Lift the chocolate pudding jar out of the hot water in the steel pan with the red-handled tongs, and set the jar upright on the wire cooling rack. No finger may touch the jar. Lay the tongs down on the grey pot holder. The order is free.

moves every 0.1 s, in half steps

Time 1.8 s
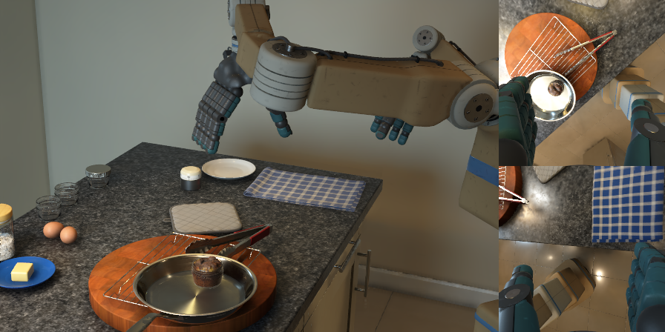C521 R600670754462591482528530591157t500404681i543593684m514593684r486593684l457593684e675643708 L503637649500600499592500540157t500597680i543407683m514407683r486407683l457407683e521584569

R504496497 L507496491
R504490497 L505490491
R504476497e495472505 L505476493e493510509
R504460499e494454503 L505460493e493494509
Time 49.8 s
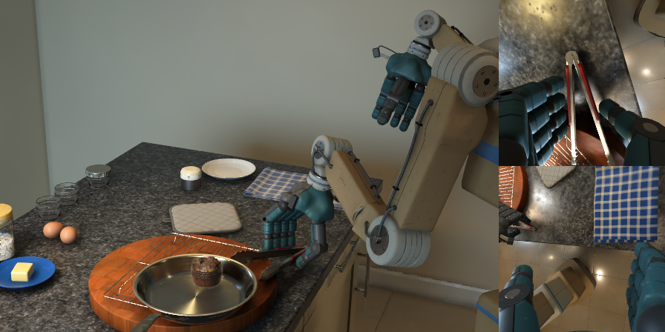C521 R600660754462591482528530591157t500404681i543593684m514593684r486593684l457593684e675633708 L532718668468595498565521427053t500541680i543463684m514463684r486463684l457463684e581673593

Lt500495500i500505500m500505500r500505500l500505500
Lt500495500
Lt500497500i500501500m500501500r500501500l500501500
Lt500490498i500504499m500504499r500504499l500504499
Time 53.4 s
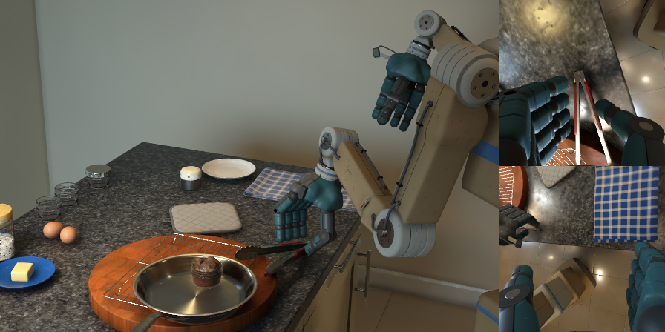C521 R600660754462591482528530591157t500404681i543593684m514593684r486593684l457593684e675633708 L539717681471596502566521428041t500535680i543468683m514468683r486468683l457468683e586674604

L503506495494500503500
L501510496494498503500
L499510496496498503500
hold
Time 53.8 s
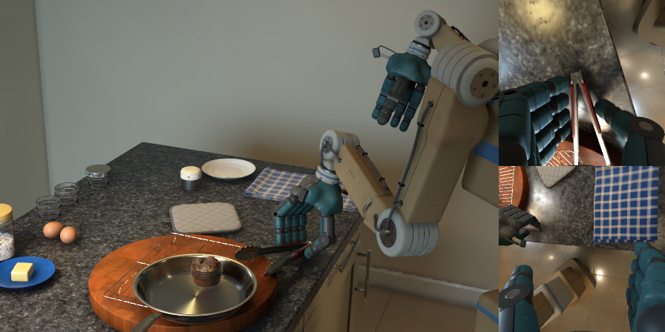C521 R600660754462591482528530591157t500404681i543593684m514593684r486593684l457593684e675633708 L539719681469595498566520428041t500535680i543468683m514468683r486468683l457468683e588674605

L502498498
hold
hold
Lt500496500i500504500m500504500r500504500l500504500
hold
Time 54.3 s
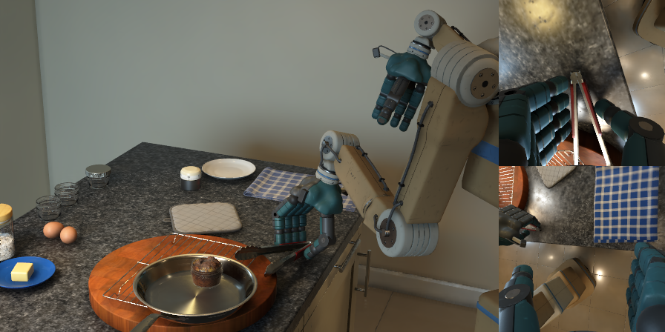C521 R600660754462591482528530591157t500404681i543593684m514593684r486593684l457593684e675633708 L539719680469595498566520428039t500534680i543470683m514470683r486470683l457470683e588674605

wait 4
Lt500498501i500501501m500501501r500501501l500501501
Li500502501m500502501r500502501l500502501
Lt500497501
Lt500497500
hold
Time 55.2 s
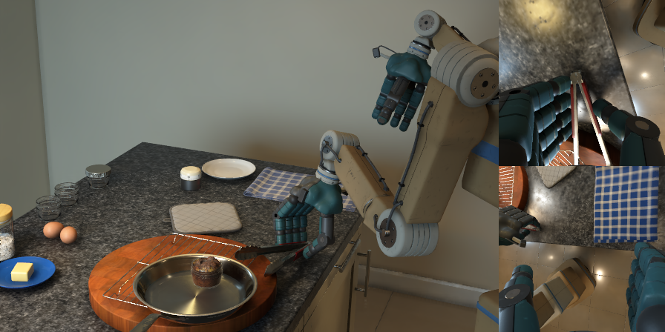C521 R600660754462591482528530591157t500404681i543593684m514593684r486593684l457593684e675633708 L539719681469595498566520428033t500531681i543473684m514473684r486473684l457473684e588674605

Lt500497499i500501499m500501499r500501499l500501499
L504498499t500497498i500501498m500501498r500501498l500501498
L507498505t500497497i500499498m500499498r500499498l500499498
L512498512t500497497i500499498m500499498r500499498l500499498
L513496518
L515496518
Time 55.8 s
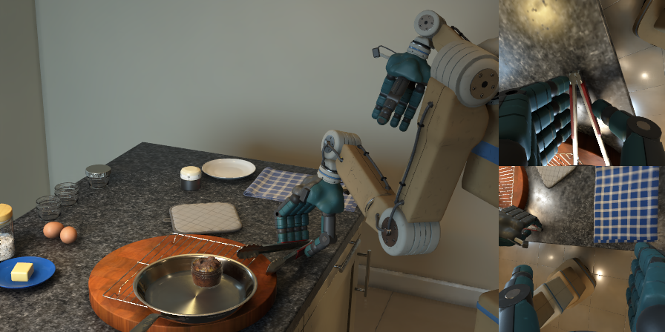C521 R600660754462591482528530591157t500404681i543593684m514593684r486593684l457593684e675633708 L540720683469595498566520428033t500530679i543471682m514471682r486471682l457471682e589674608

L515496518
L515496518
L513494516
L512496512
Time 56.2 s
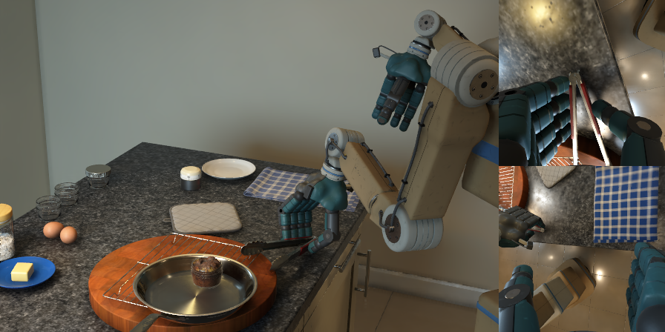C521 R600660754462591482528530591157t500404681i543593684m514593684r486593684l457593684e675633708 L543719687469595498566520428033t500529679i543471682m514471682r486471682l457471682e592674612

L509496507
hold
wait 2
Lt500501501i500501501m500501501r500501501l500501501
Lt500501500i500501500m500501500r500501500l500501500
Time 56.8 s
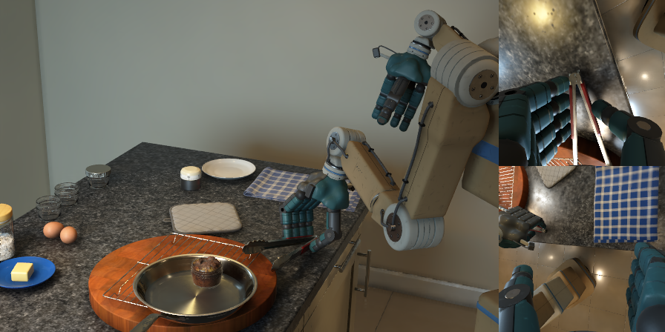C521 R600660754462591482528530591157t500404681i543593684m514593684r486593684l457593684e675633708 L544719688469595498566520428033t500529679i543471682m514471682r486471682l457471682e592674613

Li500499500m500499500r500499500l500499500
hold
L506488499i500500499
L510472500m500501500
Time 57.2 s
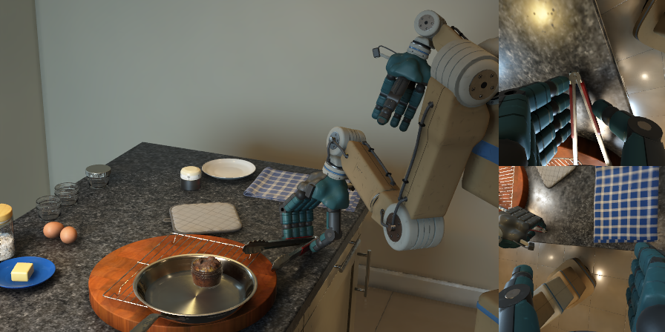C521 R600660754462591482528530591157t500404681i543593684m514593684r486593684l457593684e675633708 L544719688469595498566520428034t500530679i543470682m514470682r486470682l457470682e592674613

L508458497i500501500m500501500
L498454486500500502500t500503501i500499501m500499501
L480462477503502504500t500504501i500498501m500498501r500498501l500498501
L464474467505502505500t500505501
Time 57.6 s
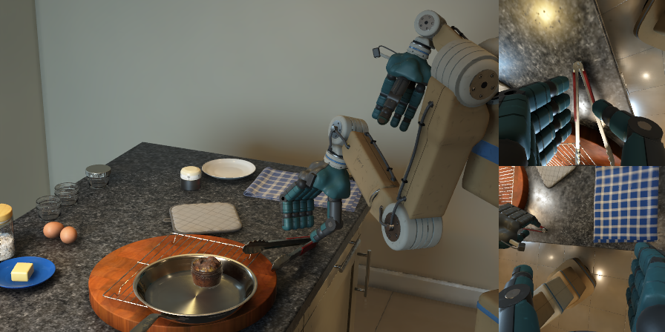C521 R600660754462591482528530591157t500404681i543593684m514593684r486593684l457593684e675633708 L543711686468595500566522428036t500531679i543470683m514470683r486470683l457470683e590674611

L453480461505502505500t500504501
L449482462505502505500
L454482467505502505500
L465486473505502503500i500499500m500499500r500499500l500499500
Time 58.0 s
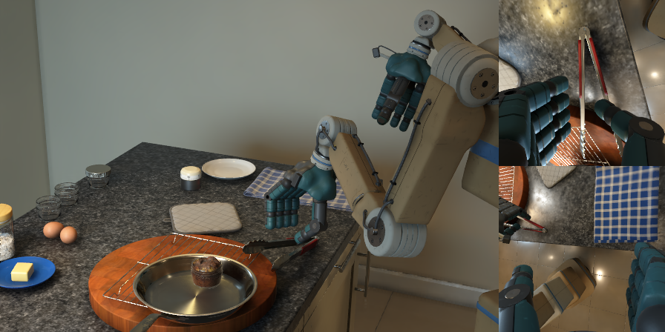C521 R600660754462591482528530591157t500404681i543593684m514593684r486593684l457593684e675633708 L533708679465594504564527428040t500534680i543469683m514469683r486469683l457469683e580673601

L481488483
L494494491
L502496498
hold
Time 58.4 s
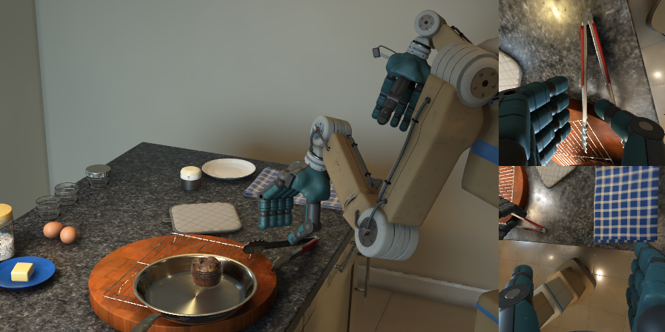C521 R600660754462591482528530591157t500404681i543593684m514593684r486593684l457593684e675633708 L529706676464593505563528428041t500535680i543468683m514468683r486468683l457468683e576672598

hold
L500500498t500496500i500504500m500504500r500504500l500504500
L497504496
L493510497t500496500
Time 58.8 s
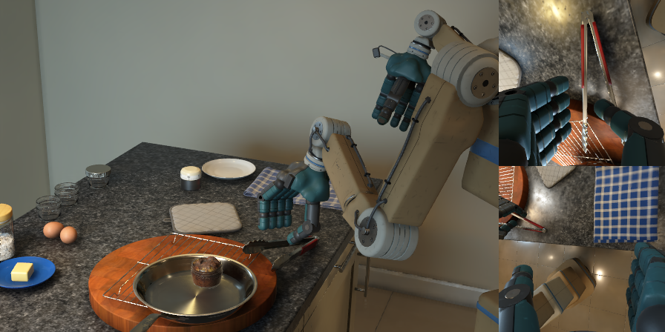C521 R600660754462591482528530591157t500404681i543593684m514593684r486593684l457593684e675633708 L528707676464593505563528428037t500533680i543470683m514470683r486470683l457470683e576672597

L491514497t500496500i500504500m500504500r500504500l500504500
L491516497t500496500i500504500m500504500r500504500l500504500
L493516497t500495499i500501500m500501500r500501500l500501500
L496514499502500500500t500499500i500501500m500501500r500501500l500501500
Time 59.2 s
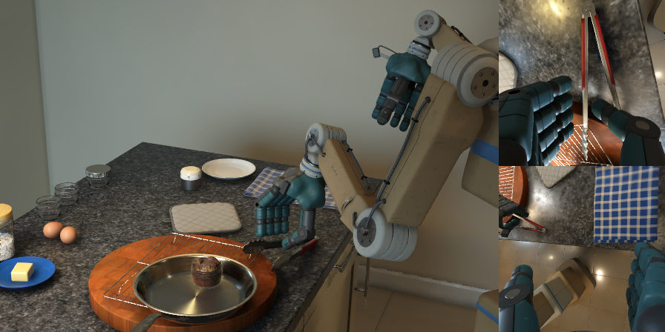C521 R600660754462591482528530591157t500404681i543593684m514593684r486593684l457593684e675633708 L526711676464593505563528428029t500529680i543474683m514474683r486474683l457474683e575671596

L498510500t500496499i500501500m500501500r500501500l500501500
L500506500t500488496i500505499m500505499r500505499l500505499
Lt500499500i500500501m500500501r500500501l500500501
Lt500493498i500503499m500503499r500503499l500503499
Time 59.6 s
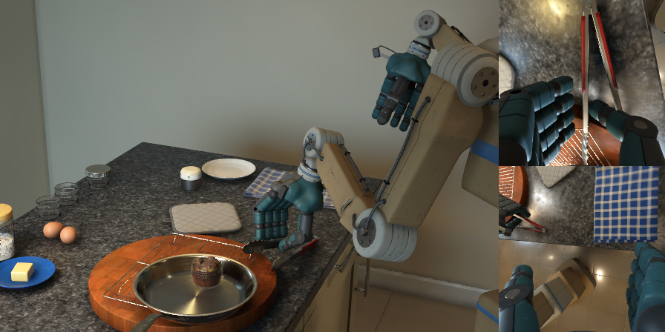C521 R600660754462591482528530591157t500404681i543593684m514593684r486593684l457593684e675633708 L525714676464593506563528428021t500523678i543477683m514477683r486477683l457477683e575671596

Lt500505502i500499501m500499501r500499501l500499501
Lt500504502
hold
Lt500500501i500502500m500502500r500502500l500502500
Lt500496501i500505500m500505500r500505500l500505500
Li500505500m500505500r500505500l500505500
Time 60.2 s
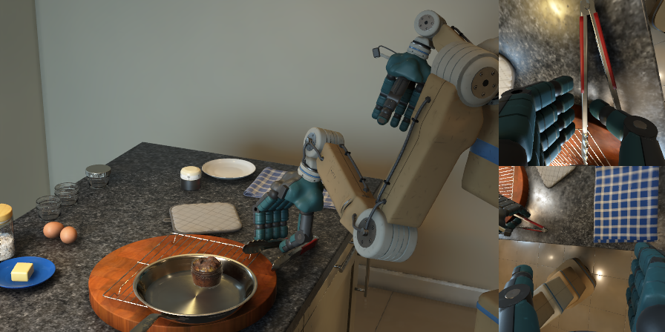C521 R600660754462591482528530591157t500404681i543593684m514593684r486593684l457593684e675633708 L525713676464593506563529428023t500526680i543477683m514477683r486477683l457477683e575671596

Lt500495500i500505500m500505500r500505500l500505500
Lt500495500i500505500m500505500r500505500l500505500
Lt500495500i500505500m500505500r500505500l500505500
Lt500495500i500505500m500505500r500505500l500505500
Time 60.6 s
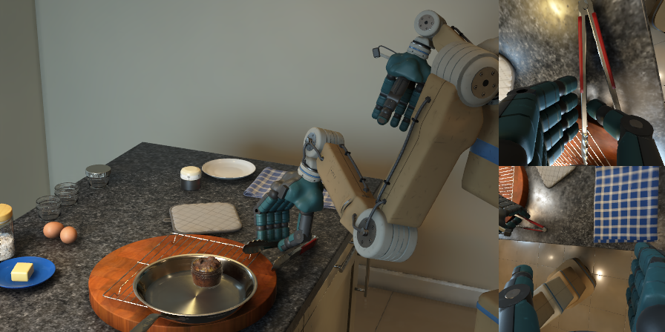C521 R600660754462591482528530591157t500404681i543593684m514593684r486593684l457593684e675633708 L525713676464593506563529428012t500521680i543483684m514483684r486483684l457483684e575671596

Lt500500499i500505500m500505500r500505500l500505500
Lt500501500i500505500m500505500r500505500l500505500
Li500499500m500505500r500505500l500505500
Li500498500m500505500r500505500l500505500
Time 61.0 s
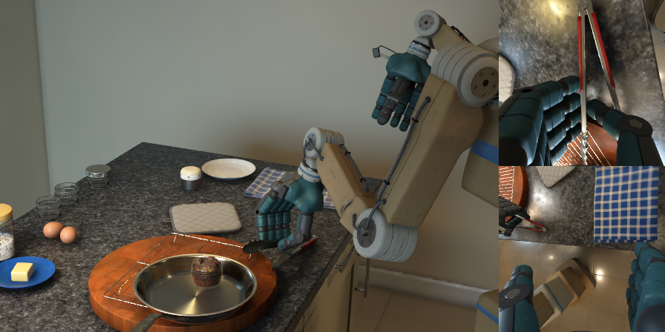C521 R600660754462591482528530591157t500404681i543593684m514593684r486593684l457593684e675633708 L525713676464593506563529428007t500521680i543488684m514488684r486488684l457488684e575671596

L502498498t500494498i500501499m500501499r500502499l500502499
Lt500485494i500505498m500505498r500505498l500505498
Lt500476489i500508496m500508496r500509496l500509496
Lt500476489i500509496m500509496r500510496l500510496
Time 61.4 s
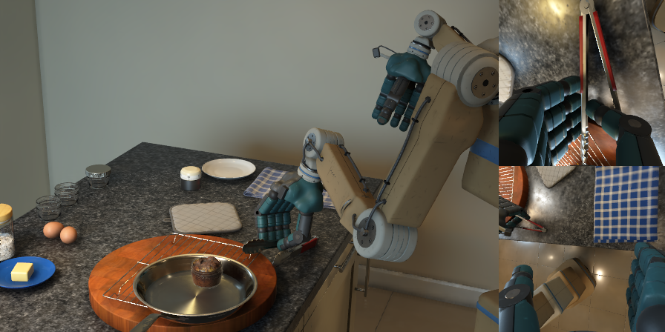C521 R600660754462591482528530591157t500404681i543593684m514593684r486593684l457593684e675633708 L525714676464593506563529428002t500517679i543490683m514490683r486490683l457490683e575671595

Li500510496m500510496r500510496l500510496
L504494499
Ll500510496
Li500509496
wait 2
L502478498502500498500
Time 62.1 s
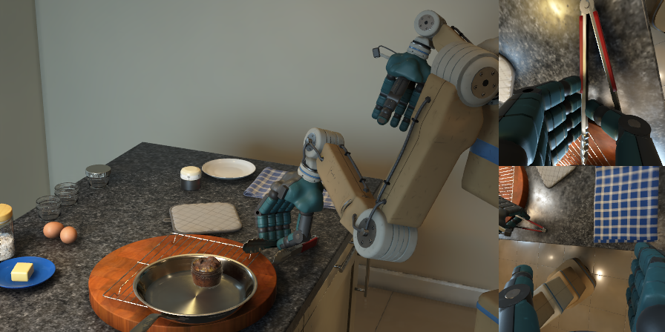C521 R600660754462591482528530591157t500404681i543593684m514593684r486593684l457593684e675633708 L525714676465593506563528428000t500517679i543490683m514490683r486490683l457490683e575671595

L499460496505502493500
L495446493509504490500
L492440491508504488500
L495442493506504487500
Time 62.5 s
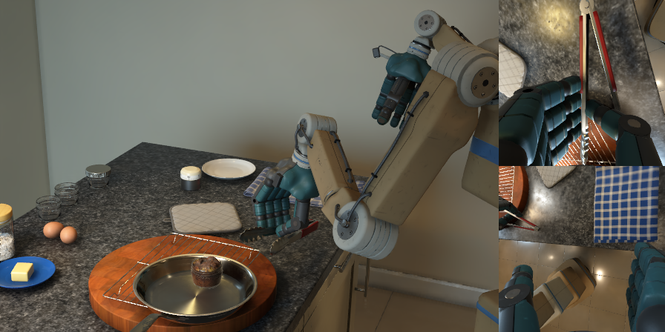C521 R600660754462591482528530591157t500404681i543593684m514593684r486593684l457593684e675633708 L524704675470595512563529428000t500517679i543490683m514490683r486491683l457490683e564667591

L497450494506502489500
L499470496
L502486498
hold
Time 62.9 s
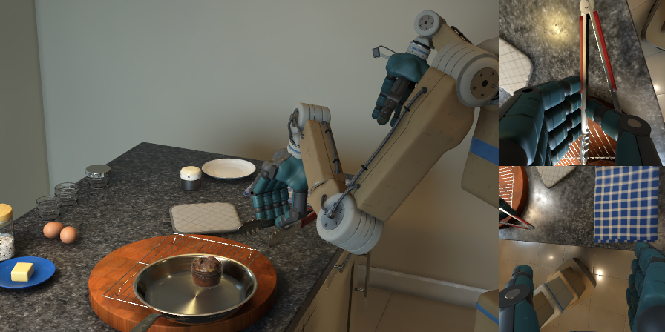C521 R600660754462591482528530591157t500404681i543593684m514593684r486593684l457593684e675633708 L523698675475596515564528428000t500517679i543490683m514490683r486490683l457490683e556662588

hold
L493486493499508496500
L483474485501518492500
L472462476502526489500
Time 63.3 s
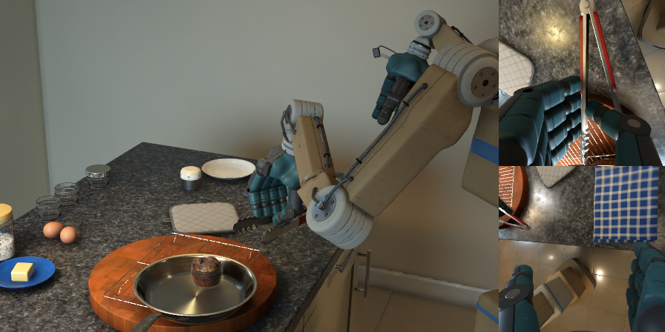C521 R600660754462591482528530591157t500404681i543593684m514593684r486593684l457593684e675633708 L521696674479596516560526425000t500517679i543490683m514490683r486490683l457490683e550657585

L468458469504532487500
L469460463504534487500
L471466460502536489500
L473476458501538494500
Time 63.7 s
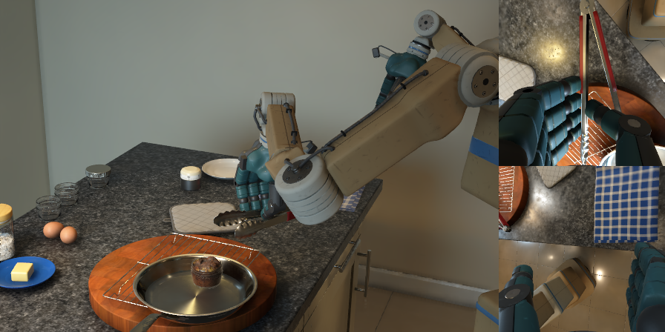C521 R600660754462591482528530591157t500404681i543593684m514593684r486593684l457593684e675633708 L514688666493597522539523411000t500517679i543490683m514490683r486490683l457490683e535637571

L472484456501538496500
L474488456501538496500
L474490454502538498500
L474490454502538498500
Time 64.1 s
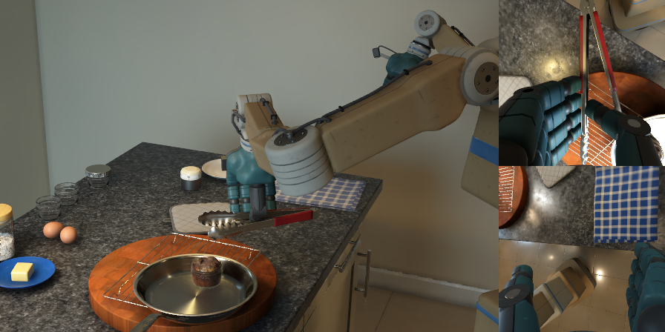C521 R600660754462591482528530591157t500404681i543593684m514593684r486593684l457593684e675633708 L508687657502597524513524404000t500517679i543490683m514490683r486490683l457490683e529619561

L474490454500538498500
L476490453500538498500
L478492453500538498500
L478490453500538498500
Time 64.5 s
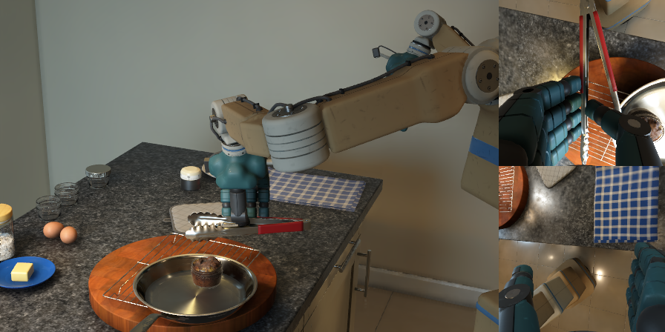C521 R600660754462591482528530591157t500404681i543593684m514593684r486593684l457593684e675633708 L502686647511597522485524404000t500517679i543490683m514490683r486491683l457490683e527607557

L478490453500538498500
L480492453500538498500
L484492450500538498500
L489492447498538498500
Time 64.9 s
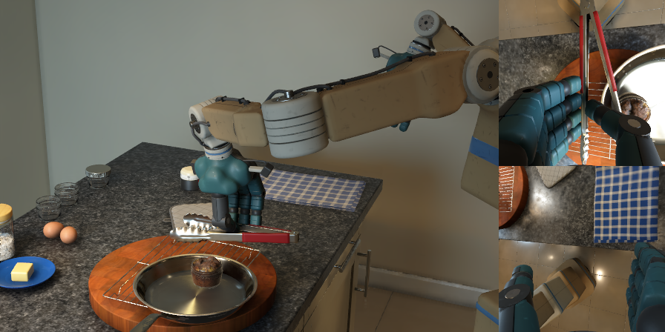C521 R600660754462591482528530591157t500404681i543593684m514593684r486593684l457593684e675633708 L498686637520596518459525412000t500517679i543490683m514490683r486491683l457490683e526601556

L491492445498538498500
L493492444498538500500
L495492444498538500500
L495492444498538498500
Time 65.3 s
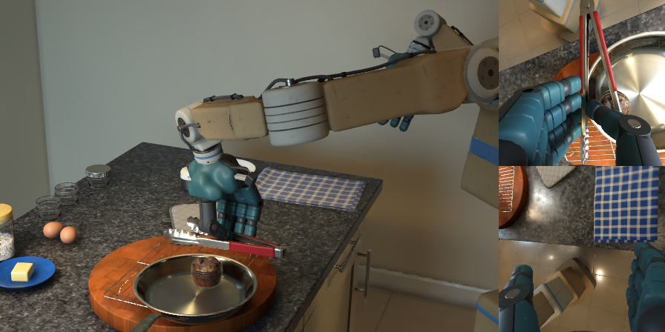C521 R600660754462591482528530591157t500404681i543593684m514593684r486593684l457593684e675633708 L496685628524596512439524424000t500517679i543490683m514490683r486490683l457490683e526596554

L494494442498538498500
L495494444498538498500
L496492442496538501500
L497492444498538500500
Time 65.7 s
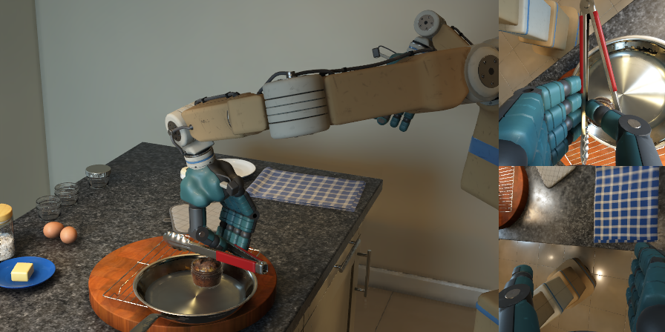C521 R600660754462591482528530591157t500404681i543593684m514593684r486593684l457593684e675633708 L494685614528596501419524447000t500517679i543490683m514490683r486491683l457490683e526592553

L497492444498538498500
L497492444498538498500
L497492444498538500500
L496494442496536501500
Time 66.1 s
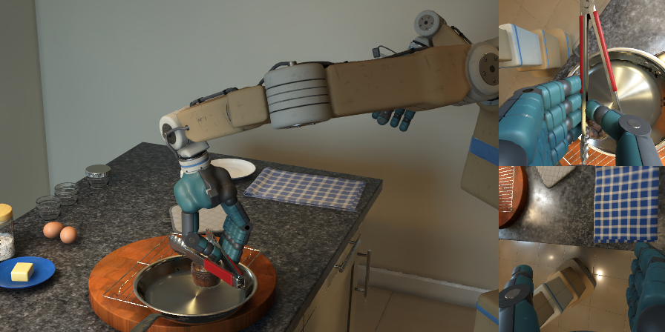C521 R600660754462591482528530591157t500404681i543593684m514593684r486593684l457593684e675633708 L492685603528596492407525472000t500517679i543490683m514490683r486490683l457490683e527588552

L498496441496536499500
L498500441494536499500
L500502439494536499500
L500506439494536501500
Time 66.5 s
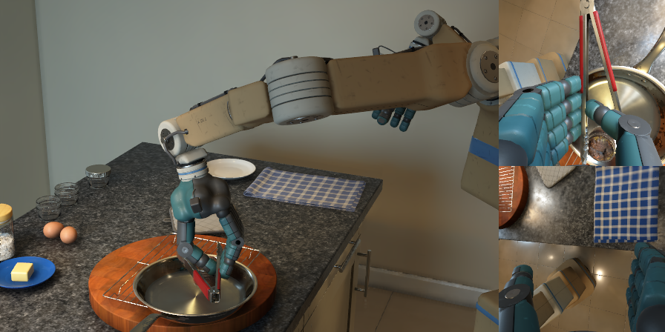C521 R600660754462591482528530591157t500404681i543593684m514593684r486593684l457593684e675633708 L491686590526595481404526497000t500517679i543490683m514490683r486491683l457490683e527585551

L501510443494532501500
L501524459494524501500
L503538479496516501500
L505542495
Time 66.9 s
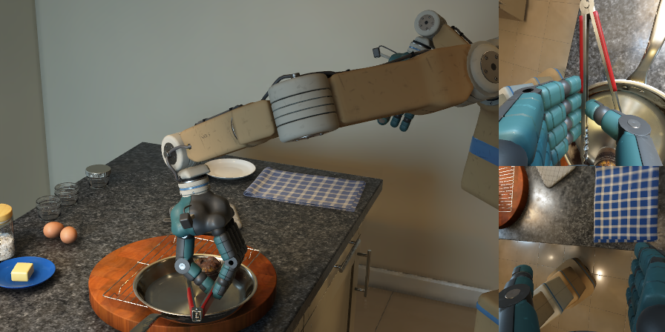C521 R600660754462591482528530591157t500404681i543593684m514593684r486593684l457593684e675633709 L490694583523594474404527512000t500517679i543490683m514490683r486491683l457490683e529592549

L505534503
L505516505
hold
hold
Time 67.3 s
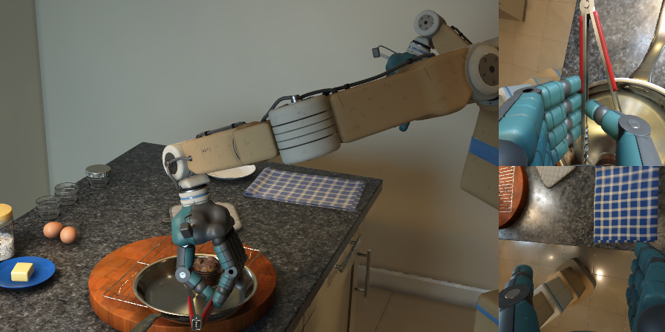C521 R600660754462591482528530591157t500404681i543593684m514593684r486593684l457593684e675633709 L490698584523594473404527511000t500517679i543490683m514490683r486491683l457490683e530600548

hold
L502498500
L498500502500500500500
L498502511500500498500
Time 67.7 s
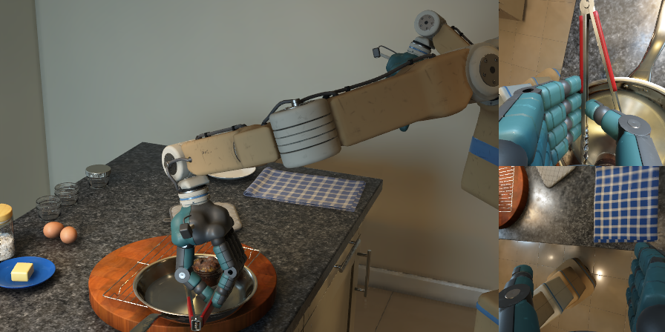C521 R600660754462591482528530591157t500404681i543593684m514593684r486593684l457593684e675633708 L490698585523594473404527511000t500517679i543490683m514490683r486491683l457490683e530602549

L499504516
L504504522
L504504522
L506502521
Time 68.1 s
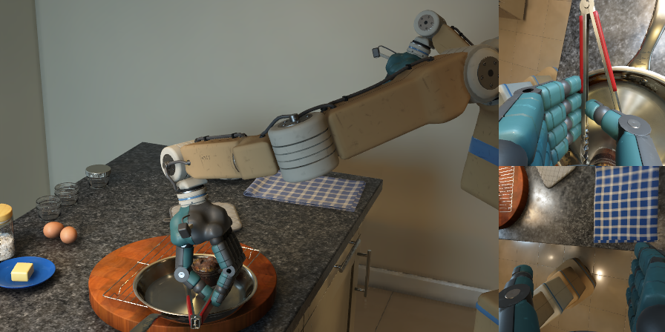C521 R600660754462591482528530591157t500404681i543593684m514593684r486593684l457593684e675633709 L489701590524593473405528511000t500517679i543490683m514490683r486491683l457490683e530609552

L505502519
L505500515
L504500510
L503498506
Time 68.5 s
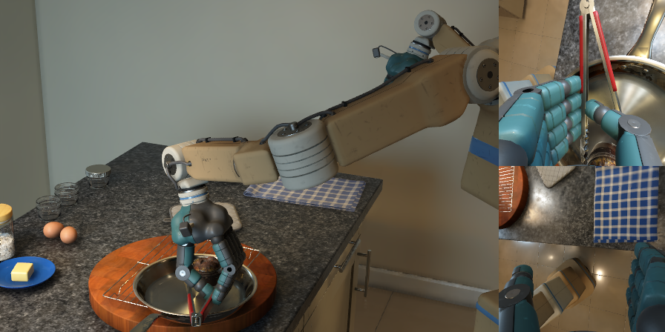C521 R600660754462591482528530591157t500404681i543593684m514593684r486593684l457593684e675633708 L490702593524593473405528511000t500517679i543490683m514490683r486491683l457490683e530614554

Lt500480491i500510496m500510496
hold
L504496497
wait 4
L504492497
